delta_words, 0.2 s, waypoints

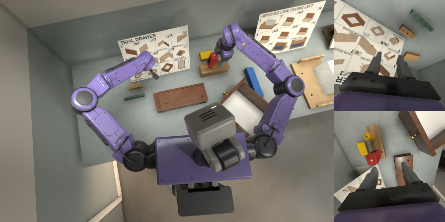R 270 886 508, 1 100 1, 23 1 -97, 66. L -152 969 501, -21 93 32, -83 0 -56, 44. Base. Camera 2008, -1 97 24, 100 1 0

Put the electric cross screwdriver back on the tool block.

done
